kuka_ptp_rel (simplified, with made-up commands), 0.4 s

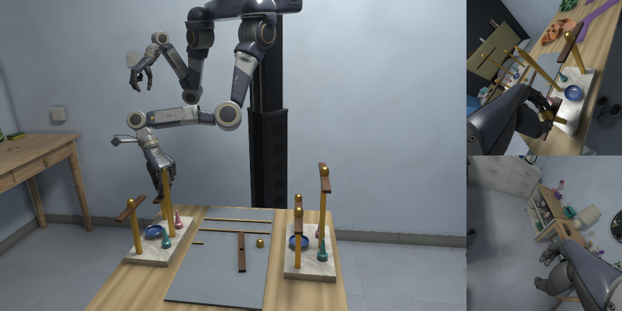R joints 86 31 -45 135 48 -113 -2, 331 -331 393, 0 0 -100, 100 0 0, 30, tips 15 24 125, 24 70 126, 7 69 125, -10 40 66, -21 39 59. L joints 8 35 -46 60 -5 -110 127, 487 202 136, 0 0 -100, 18 -98 0, 18, tips 15 -29 125, 24 -61 126, 6 -62 125, -10 -40 66, -21 -39 59. Torso joints 740. Base. Camera 803 1185 605, -49 -80 -34, -84 54 -5

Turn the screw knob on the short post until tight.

R: PTP_REL {A1 0.08, A2 -0.06, A3 0.01, A4 0.02, A5 0.02, A6 0.00, A7 -0.08}
L: PTP_REL {A1 20.32, A2 -10.03, A3 -18.13, A4 18.65, A5 -9.93, A6 16.04, A7 -32.14}
L: GRIP(0.9)
L: SET_thumb({thumb_x 1.2, thumb_y -13.8, thumb_z -3.8})
L: SET_index({index_x -1.1, index_y 4.8, index_z -2.0})
L: SET_middle({middle_x 0.0, middle_y 5.3, middle_z -2.1})
L: SET_ring({ring_x 0.0, ring_y 0.1, ring_z -2.7})
L: SET_little({little_x 0.1, little_y 0.0, little_z -2.3})
